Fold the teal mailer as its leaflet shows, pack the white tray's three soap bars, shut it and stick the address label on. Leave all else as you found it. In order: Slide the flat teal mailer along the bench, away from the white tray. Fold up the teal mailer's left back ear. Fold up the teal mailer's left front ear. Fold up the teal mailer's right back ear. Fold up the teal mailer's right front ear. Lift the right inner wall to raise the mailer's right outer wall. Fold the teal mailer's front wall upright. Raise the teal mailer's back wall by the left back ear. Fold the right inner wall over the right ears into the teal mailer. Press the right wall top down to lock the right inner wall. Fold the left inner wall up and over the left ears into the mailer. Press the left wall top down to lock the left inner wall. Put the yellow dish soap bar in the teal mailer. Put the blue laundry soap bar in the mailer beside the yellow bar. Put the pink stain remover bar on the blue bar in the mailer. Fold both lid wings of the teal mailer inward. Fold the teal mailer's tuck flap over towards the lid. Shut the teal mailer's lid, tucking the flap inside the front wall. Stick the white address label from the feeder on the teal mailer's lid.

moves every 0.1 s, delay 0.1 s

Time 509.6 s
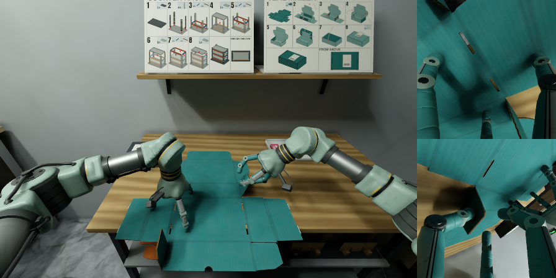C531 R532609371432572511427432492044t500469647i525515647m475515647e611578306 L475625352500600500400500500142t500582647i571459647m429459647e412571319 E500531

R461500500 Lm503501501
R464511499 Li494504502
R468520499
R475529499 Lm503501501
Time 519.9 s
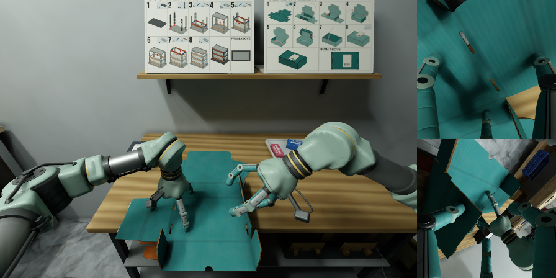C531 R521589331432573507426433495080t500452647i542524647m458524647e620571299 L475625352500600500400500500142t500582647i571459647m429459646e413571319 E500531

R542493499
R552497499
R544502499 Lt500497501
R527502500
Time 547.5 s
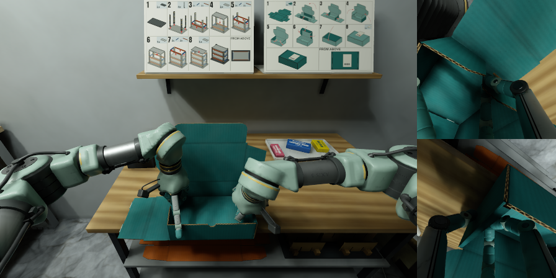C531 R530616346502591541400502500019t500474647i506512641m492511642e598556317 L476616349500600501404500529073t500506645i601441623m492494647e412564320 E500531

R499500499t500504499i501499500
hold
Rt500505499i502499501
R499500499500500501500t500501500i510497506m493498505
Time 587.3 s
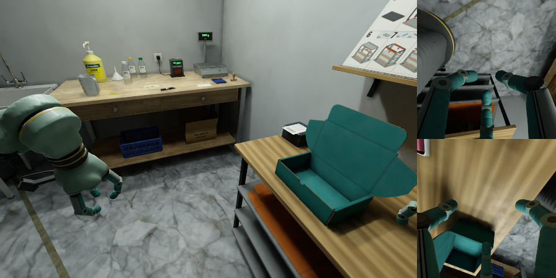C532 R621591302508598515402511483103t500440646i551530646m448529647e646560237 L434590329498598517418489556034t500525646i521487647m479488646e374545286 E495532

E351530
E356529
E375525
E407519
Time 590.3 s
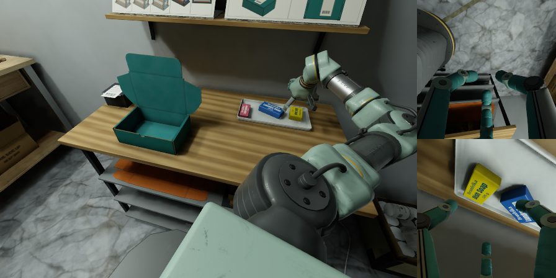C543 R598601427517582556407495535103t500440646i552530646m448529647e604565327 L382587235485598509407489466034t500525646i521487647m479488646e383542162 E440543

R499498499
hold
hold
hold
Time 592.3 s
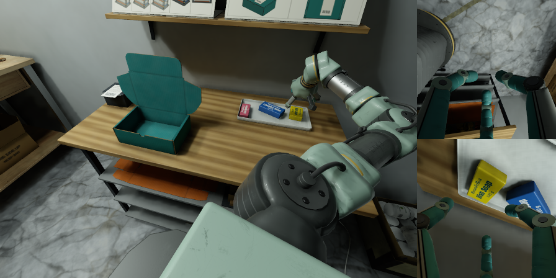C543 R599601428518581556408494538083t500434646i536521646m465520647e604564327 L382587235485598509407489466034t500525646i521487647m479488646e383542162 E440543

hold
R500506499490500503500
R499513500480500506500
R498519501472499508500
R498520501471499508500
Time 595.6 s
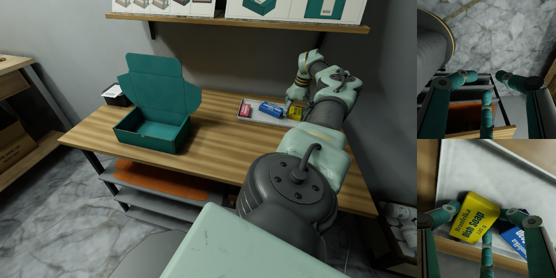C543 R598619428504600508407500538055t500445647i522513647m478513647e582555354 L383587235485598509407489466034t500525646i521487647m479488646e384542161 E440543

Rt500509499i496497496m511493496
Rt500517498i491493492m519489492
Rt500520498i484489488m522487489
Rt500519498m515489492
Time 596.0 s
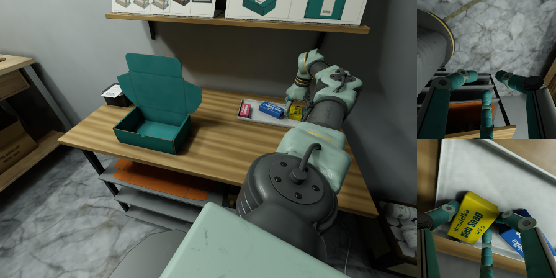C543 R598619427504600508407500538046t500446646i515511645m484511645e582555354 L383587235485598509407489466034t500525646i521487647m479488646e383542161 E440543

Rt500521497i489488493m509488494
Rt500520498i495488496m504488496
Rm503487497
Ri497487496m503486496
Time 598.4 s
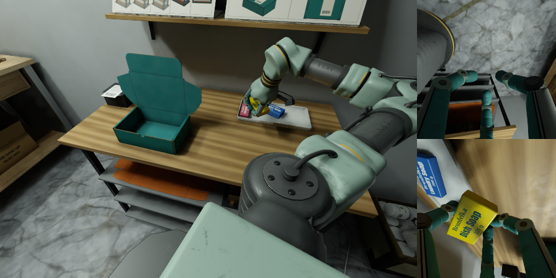C543 R544595397492593535412509454038t500444646i509508643m491508643e602549332 L383587235485598509407489466034t500525646i521487647m479488646e383542162 E440543

R433495463491469495500e466496541
R433496462491470495500
R433496462490470495500
R432495463491470494500
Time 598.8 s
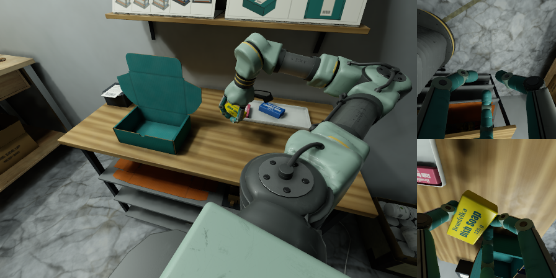C543 R520594385488597521435508425038t500444646i509508643m491508643e591547345 L383587235485598509407489466034t500525646i521487647m479488646e384542162 E440543

R431495466491471495500
R429496478493476496500
R428498492495483497500m498486496
R427499507497491498500
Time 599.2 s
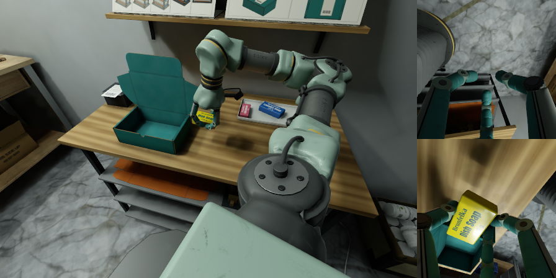C543 R497593373490599506464503407038t500444646i509508643m491508643e571550362 L383587235485598509407489466034t500525646i521487647m479488646e384542162 E440543

R427500516e421513527
R427499522e423506520
R428499524e425503513
R428499525501500501500e425501508
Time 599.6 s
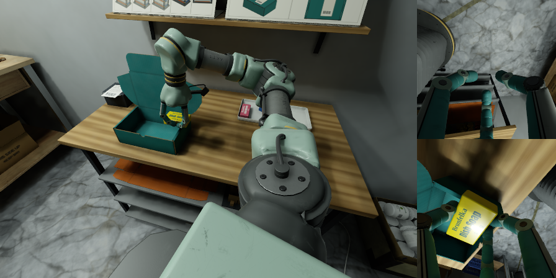C543 R472594377492600502472500404038t500444646i508508643m490508643e544555372 L383587235485598509407489466034t500525646i521487647m479488646e384542161 E440543

R428499525e425499503
R428499525e424497497
R431499525
R450499518
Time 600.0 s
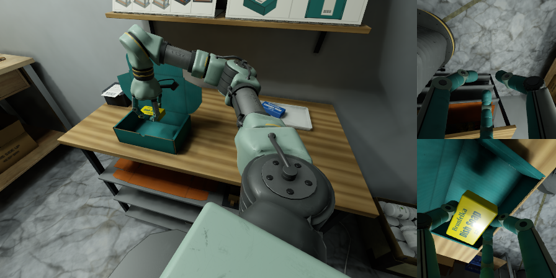C543 R447594386492600502472500404038t500444646i508508643m490508643e519554373 L383586235485598509407489466034t500525646i521487647m479488646e384541161 E440543

R474499509
hold
hold
hold
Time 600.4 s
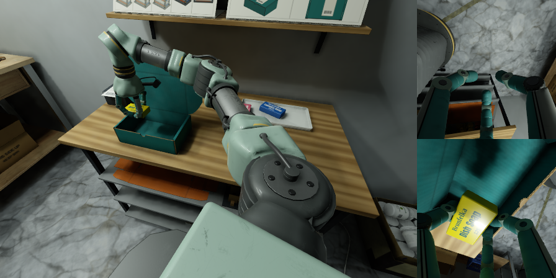C543 R435595390492600502472500404038t500444646i508508643m490508643e506553371 L383587235485599509407489466034t500525646i521487647m479488646e385541161 E440543

R501498500
hold
R500504499
R501516499
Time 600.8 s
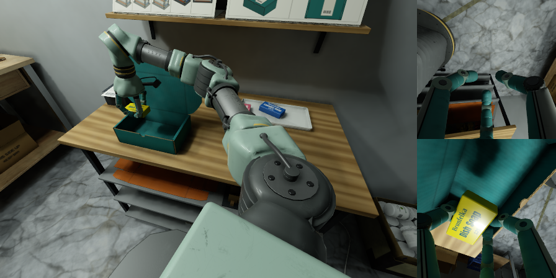C543 R435594391491600503472500404038t500444646i508508643m490508643e506553371 L383587235485598509407489466034t500525646i521487647m479488646e384541161 E440543

R502528498
R501536499
R501538499
R500538499
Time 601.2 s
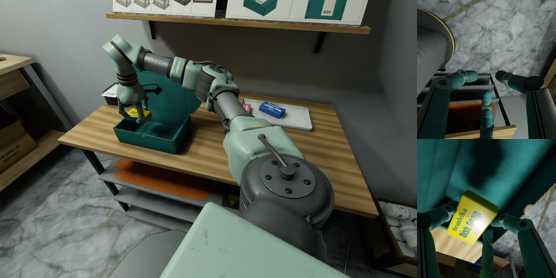C543 R435602391491600503472500404038t500444646i508508643m490508643e507558372 L383587235485598509407489466034t500525646i521487647m479488646e384541161 E440543

R501534498
R501525498
R501516498
R500511499
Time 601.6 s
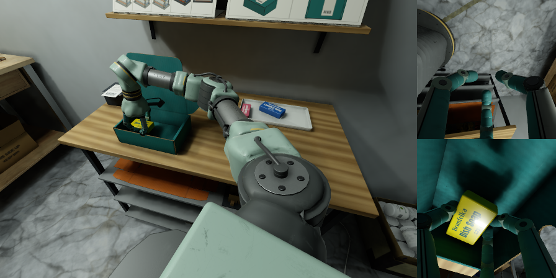C543 R435614391491600503472500404038t500444646i508508643m490508643e508565371 L383587235485599509407489466034t500525646i521487647m479488646e384541161 E440543

R500508499
hold
hold
hold
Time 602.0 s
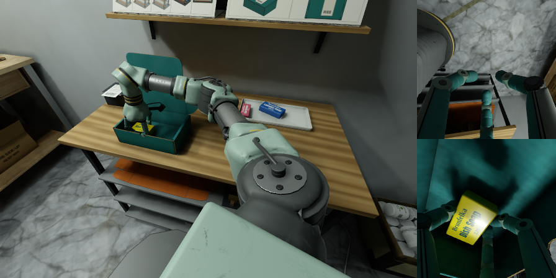C543 R434619391491600503472500404038t500444646i508508643m490508643e508567371 L383587235485598509407489466034t500525646i521487647m479488646e384541161 E440543

Rt500502500i504500499m496498499
Rt500487498i504502499m496502499
Rt500485497m496503499
Rt500485497i504503499m496503499
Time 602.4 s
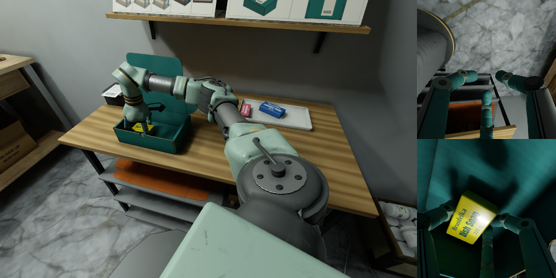C543 R434619391491600503472500404043t500440646i510509642m488509642e508567371 L383587235485598509407489466034t500525646i521487647m479488646e384541161 E440543

R501499499t500496500i505502499m495502499
Rt500502502i508503502m492503502
Rt500503503i511504504m490504504
Rt500501502i510504503m490505503
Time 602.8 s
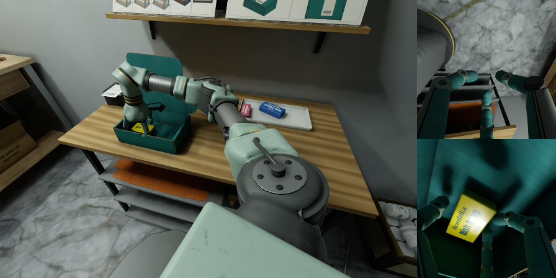C543 R434619391491600503472500404059t500429645i516512642m482512642e508567371 L383587235485598509407489466034t500525646i521487647m479488646e384541161 E440543

Ri510505503m490505503
Ri510505502m491505502
Ri509504501m493503501
Ri506502501
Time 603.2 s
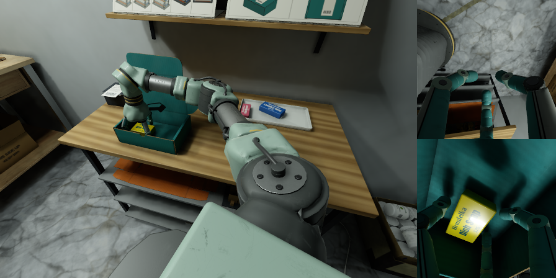C543 R435619391491600503472500404076t500430647i529517646m470518646e508567371 L383587235485598509407489466034t500525646i521487647m479488646e384541161 E440543

hold
R501494499
R501471499
R503446498
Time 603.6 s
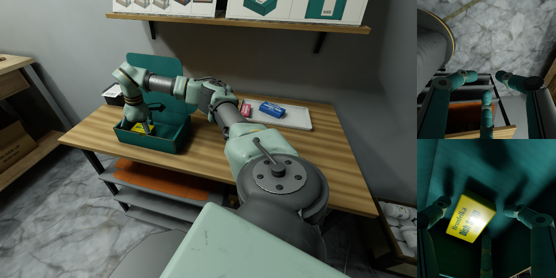C543 R435619391491600503472500404083t500430647i534519647m466519646e508567371 L383587235485598509407489466034t500525646i521487647m479488646e384541161 E440543

R514430494
R530434488500500499500
R550454482499500498500
R565474477499500497500
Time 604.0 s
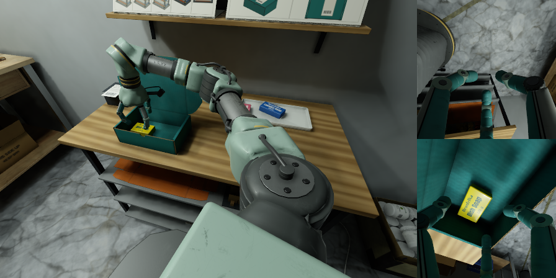C543 R438600389491600503472501404083t500430647i534519647m466519646e511557372 L383587235485599509407489466034t500525646i521487647m479488646e385541161 E440543

R575489473498500496500
R578494472498500496500
R579496471498500496500
R578496473499500496500
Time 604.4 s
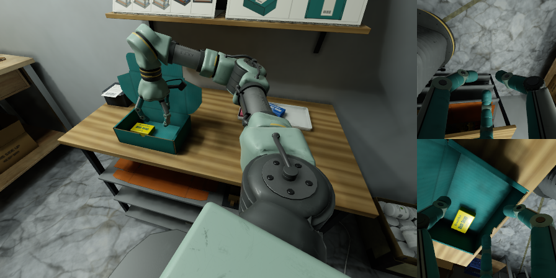C543 R458593382494600502472501404083t500430647i534519647m466519646e532553374 L383587235485598509407489466034t500525646i521487647m479488646e384541161 E440543

R579497479500501496500
R579498489501503497500
R577501508504506498500
R573504525508508498500
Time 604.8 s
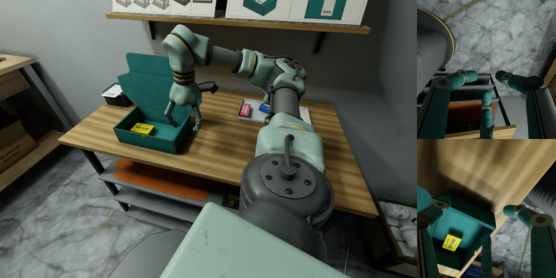C543 R488592374499600502471502404083t500430647i534519647m466519646e556552368 L383587235485598509407489466034t500525646i521487647m479488646e384542161 E440543

R569506539511509498500
R567507544512510498500
R566506547512510499500
R565506547512510499500
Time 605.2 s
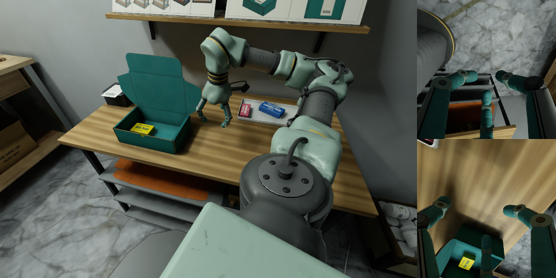C543 R512594385501599513461512409083t500430647i534519647m466519646e577549358 L383587235485598509407489466034t500525646i521487647m479488646e384542162 E440543

R565506547513510499500e531498473
R565506546513510499500e528501474
R566506546513511499500e523503477
R566506546513511500500e519504480
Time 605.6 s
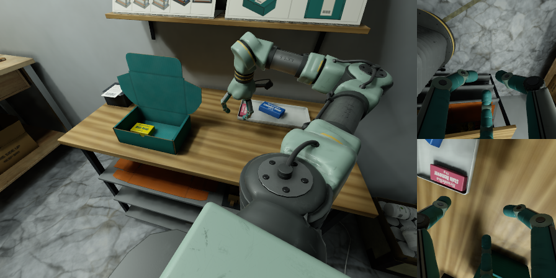C543 R534597402504596526451525416083t500430647i534519647m466519646e589548347 L383587235485598509407489466034t500525646i521487647m479488646e384542162 E440543

R566506546513511499500e515507484
R565506547513510499500e511510488
R565506547513510499500e507512493
R562506544512510499500
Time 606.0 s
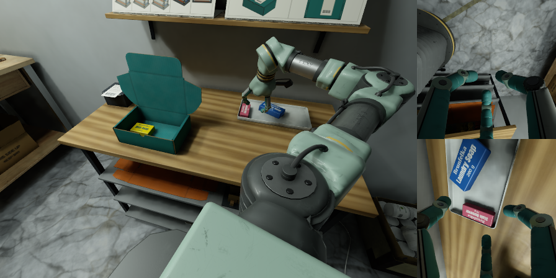C543 R554599417508592537442535426083t500430647i534519647m466519646e595550341 L383587235485599509407489466034t500525646i521487647m479488646e384541162 E440543

R543503530509507499500
R522501515
hold
R500498499501500500500
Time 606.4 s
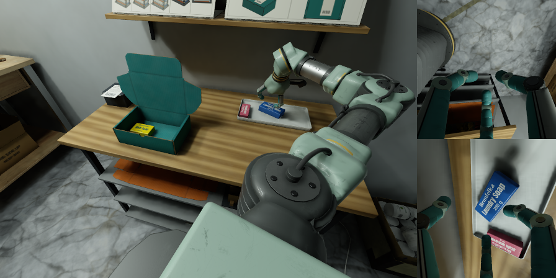C543 R573602431513587547436544437083t500430647i534519647m466519646e596553340 L383587235485598509407489466034t500525646i521487647m479488646e383542161 E440543

hold
R500499498499500501500
R501505498491500503500
R503512498482500505500
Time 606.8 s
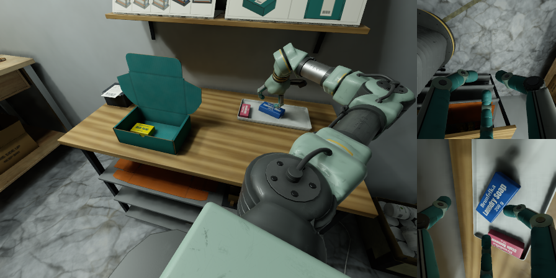C543 R573601431513587548436544438083t500430647i534519647m466519646e597553340 L383587235485599509407489466034t500525646i521487647m479488646e384542162 E440543

R503516498475500507500
R503517498472499507500
R502515499473499507500
R502513501475500507500
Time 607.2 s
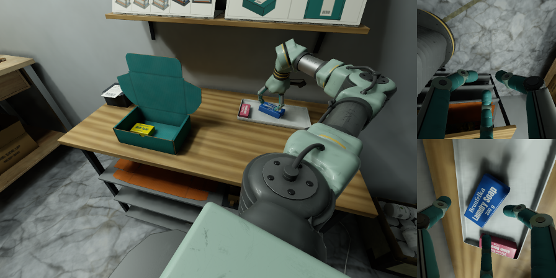C543 R574607430507597525433523429083t500430647i534519647m466519646e589551347 L383587235485598509407489466034t500525646i521487647m479488646e383542162 E440543

R500512500481500506500
R500513499
R501515498
R502515498
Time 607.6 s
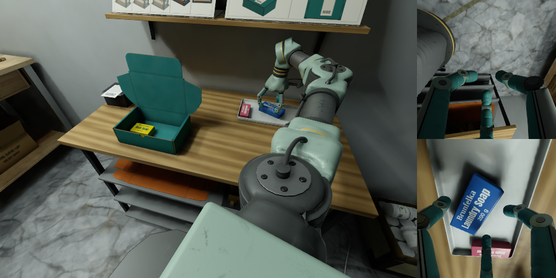C543 R574612430500600500433500426083t500430647i534519647m466519646e575551359 L383587235485599509407489466034t500525646i521487647m479488646e384542161 E440543

R501512498
R500507499
hold
hold
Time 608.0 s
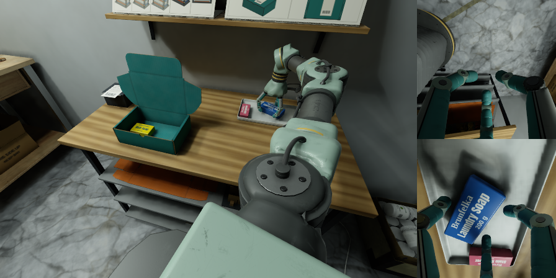C543 R574617430500600500433500426083t500430647i534519647m466519646e575552359 L383587235485598509407489466034t500525646i521487647m479488646e384542161 E440543

hold
hold
Rt500517500i492496500m507496500
Rt500521500i489494500m510494500
Rt500518500i489494500m510494501
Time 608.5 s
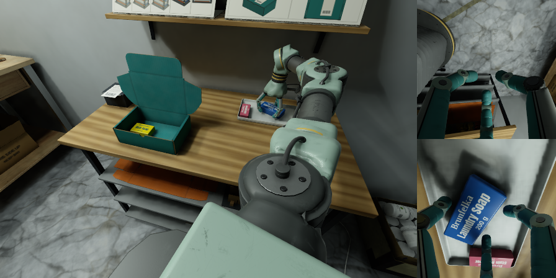C543 R574617430500600500433500426078t500434647i533519647m468519646e575552359 L383587235485598509407489466034t500525646i521487647m479488646e384542161 E440543

Rt500499500i489494500m510494501
Ri489493500m498501500
Ri488492499
Rt500508499i497497497m507496497
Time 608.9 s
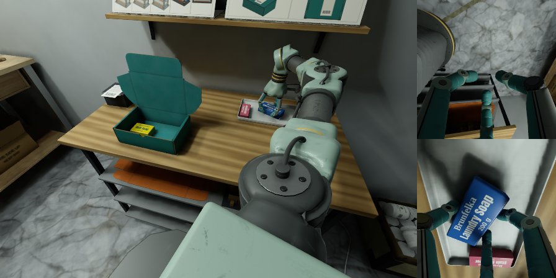C543 R574617430500600500433500426056t500443647i520513648m477514648e575552359 L383587235485598509407489466034t500525646i521487647m479488646e384542161 E440543

R501496499501500500500t500515499i491493493m517490494
R500485498507500498500t500521498i485489489m523486490
R500471497514500496500t500520498i484487489e534494475
R500461495522500494500t500522498i487487492m511488494e546493464
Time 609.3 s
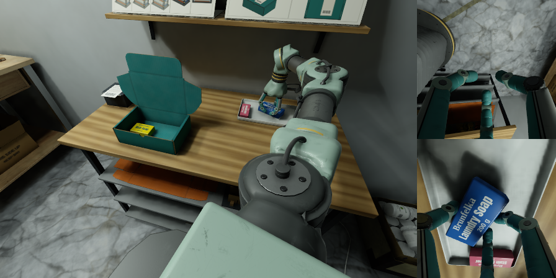C543 R574617430500600502433501426045t500445646i513512644m486512644e576552358 L383587235485599508407489466034t500525646i521487647m479488646e384542161 E440543

R500459494528500492500t500521498i493488495m505489496e547498459
R497462492530500492500i495487495m504488496
R480466483524497494500
R461472471515494496500i496486495m503486496
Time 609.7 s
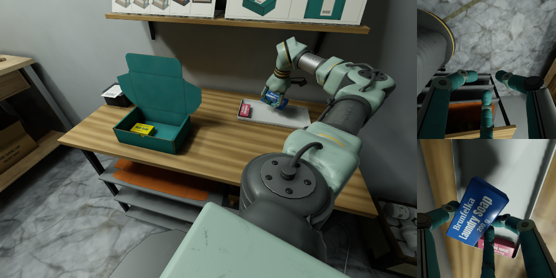C543 R574604429509595530434529430041t500445646i509511643m490511643e592550345 L383587235485598509407489466034t500525646i521487647m479488646e383542161 E440543

R443479460503491498500
R437486454495490499500i497485495
R435491452489490500500e489494513
R434494451487490501500i498485495m502486495
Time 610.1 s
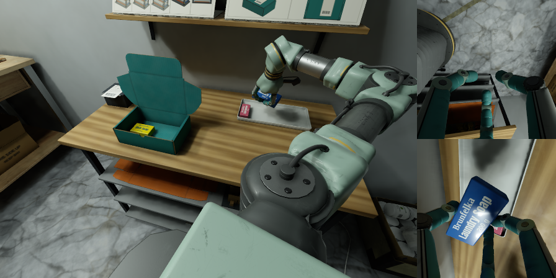C543 R559597419509591541441539429041t500444647i509511643m490511644e596547339 L382587235485599509407489466034t500525646i521487647m479488646e383542162 E440543

R434494452487490501500
R434494452487489501500t500522497i499485496m501486496
R434494451487489501500
R433493451487489501500i499485496m500486496e465505532
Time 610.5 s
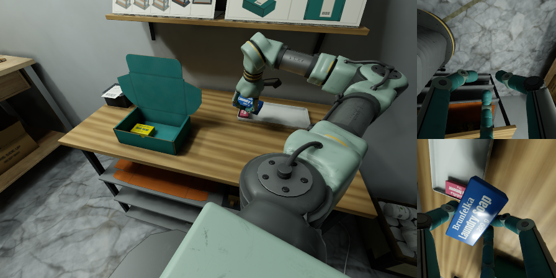C543 R536596403505596529450528418040t500444646i510510643m490510643e591546345 L383588235485598508407489466034t500525646i521487647m479488646e383542161 E440543

R433493451487490501500i500485496m499486497e459511535
R434494452487490500500
R434494453487490501500
R434494455488490501500m498486497
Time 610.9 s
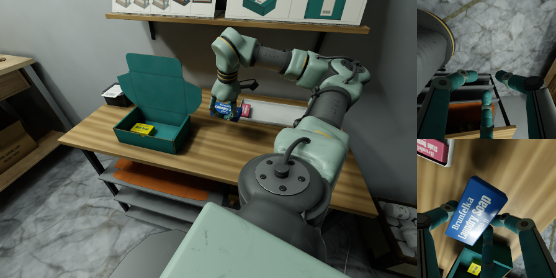C543 R514593386501599515460514409041t500443646i510509643m489509643e579548356 L383587235485599509407489466034t500525646i521487647m479488646e384542162 E440543

R431495467490491501500
R427496482492493500500
R424498503495496500500
R423500517
